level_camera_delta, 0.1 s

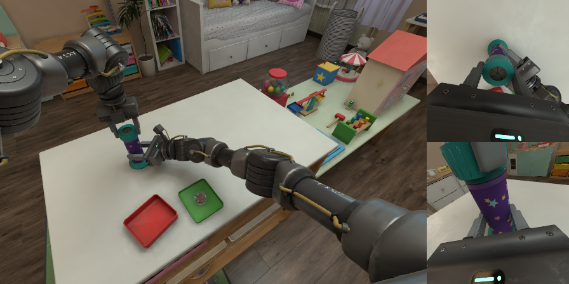R -291 582 504, -95 24 18, 18 1 98, 49. L -288 485 503, 0 100 0, 97 0 26, 58. Camera 1425, 0 73 69, 100 0 0

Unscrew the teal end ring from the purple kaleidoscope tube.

R500499499500500500487 L500499501501445500488
